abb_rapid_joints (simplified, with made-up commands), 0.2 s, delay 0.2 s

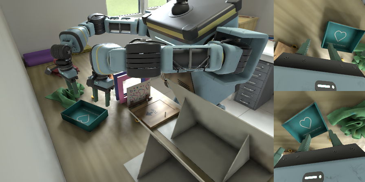R joints 118 38 -108 84 -81 78 -153, 554 -242 948, -3 2 -100, 30 -95 -3, 60. L joints 120 0 -108 88 -86 75 -61, 452 -61 948, 11 4 -99, 53 -85 2, 60. Torso joints 455. Base. Camera 594 631 1434, -36 -76 -54, -89 45 -4
T_ROB_R: MoveAbsJ [117.6,38.2,-107.5,84.2,-80.7,78.0,-153.4], v10, fine, tool0;
T_ROB_R: g_MoveTo 60.2;
T_ROB_L: MoveAbsJ [120.5,-0.3,-108.0,88.5,-86.0,74.5,-60.7], v10, fine, tool0;
T_ROB_L: g_MoveTo 60.2;
Set_torso [455.4];
Set_base [0.0,0.0,0.0];

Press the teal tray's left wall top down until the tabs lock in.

Stop;
